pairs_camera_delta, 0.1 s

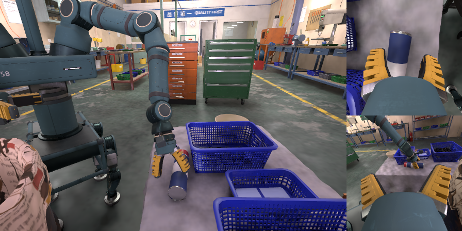R -403 -32 490, 98 -2 20, 19 36 -91, 87. L -6 181 550, 21 97 -12, -95 23 22, 67. Camera 434, -1 -93 -38

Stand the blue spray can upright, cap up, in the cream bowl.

R: position x=+0 y=+0 z=+0 | L: position x=+21 y=+15 z=+21 rotation rx=+0.0 ry=+0.1 rz=+0.0 grip=-1
